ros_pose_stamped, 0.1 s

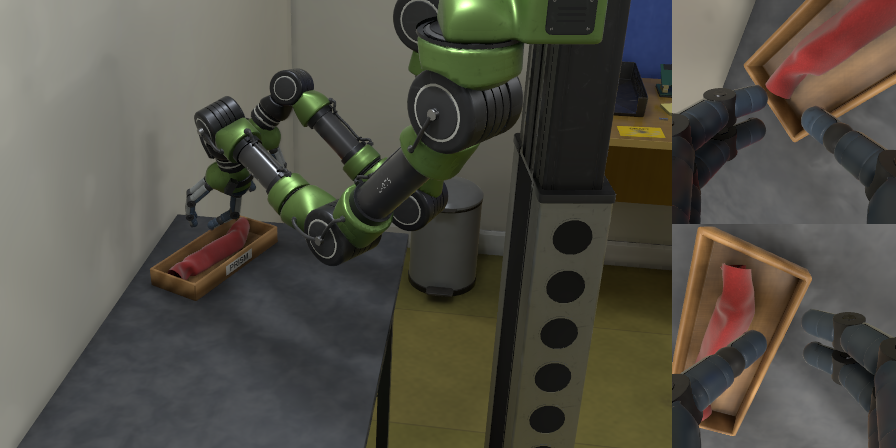R 421 -389 148, 0 1 -100, -100 5 0, 22, tips 0 -20 146, 12 19 146, -12 19 146. L 524 -227 148, 49 -8 -87, -86 -23 -46, 22, tips 0 20 146, 12 -19 147, -12 -19 147. Base. Camera 256 1416 1025, 0 -88 -47, -100 0 0
right_pose: {position: {x: 0.4214, y: -0.3895, z: 0.1480}, orientation: {x: -0.690, y: 0.724, z: 0.002, w: 0.002}}
right_gripper: {position: 0.0220}
right_thumb: {thumb_x: 0.0000, thumb_y: -0.0199, thumb_z: 0.1456}
right_index: {index_x: 0.0115, index_y: 0.0192, index_z: 0.1465}
right_middle: {middle_x: -0.0115, middle_y: 0.0192, middle_z: 0.1464}
left_pose: {position: {x: 0.5237, y: -0.2275, z: 0.1481}, orientation: {x: -0.752, y: 0.607, z: -0.225, w: 0.126}}
left_gripper: {position: 0.0217}
left_thumb: {thumb_x: 0.0000, thumb_y: 0.0200, thumb_z: 0.1456}
left_index: {index_x: 0.0115, index_y: -0.0188, index_z: 0.1466}
left_middle: {middle_x: -0.0115, middle_y: -0.0187, middle_z: 0.1465}
base: {forward: 0.0000, left: 0.0000, turn_left: 0.000}

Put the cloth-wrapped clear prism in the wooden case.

right_pose: {position: {x: 0.4208, y: -0.3887, z: 0.1483}, orientation: {x: -0.690, y: 0.724, z: 0.002, w: 0.002}}
right_gripper: {position: 0.0217}
right_thumb: {thumb_x: 0.0000, thumb_y: -0.0207, thumb_z: 0.1457}
right_index: {index_x: 0.0115, index_y: 0.0192, index_z: 0.1467}
right_middle: {middle_x: -0.0115, middle_y: 0.0194, middle_z: 0.1466}
left_pose: {position: {x: 0.5231, y: -0.2269, z: 0.1491}, orientation: {x: -0.752, y: 0.607, z: -0.226, w: 0.126}}
left_thumb: {thumb_x: 0.0000, thumb_y: 0.0203, thumb_z: 0.1457}
left_index: {index_x: 0.0115, index_y: -0.0187, index_z: 0.1469}
left_middle: {middle_x: -0.0115, middle_y: -0.0186, middle_z: 0.1467}
